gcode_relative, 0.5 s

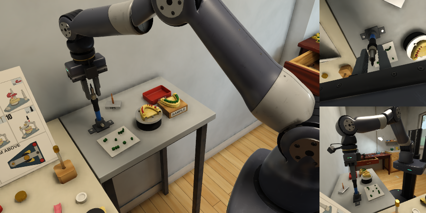R 669 -21 146, 0 0 -100, -43 -90 0, 22. Base. Camera 127 452 599, 42 -68 -60, -87 -49 -5

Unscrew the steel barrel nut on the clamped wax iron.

G91 G1 X0.5 Y-0.6 Z-2.7 A0.0 B-0.1 C-56.4 S22.3
